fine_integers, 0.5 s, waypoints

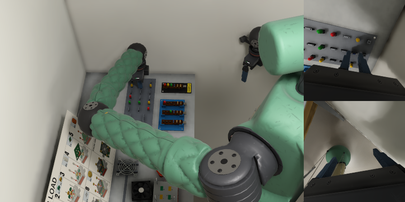R 424 -465 978, 1 1 -100, 1 -100 -1, 110. L 812 -143 884, 0 0 -100, 62 -78 0, 24. Base. Camera -105 630 2359, 44 -40 -80, -73 -68 -6
42442,-46491,97800,-31329,-162,-132,11000,81214,-14309,88440,-29666,-10316,3,2360,0,0,0

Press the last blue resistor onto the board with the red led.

42427,-46472,97816,-31318,-163,-131,11000,81200,-14321,87622,-29677,-10311,3,2360,-3,2,3
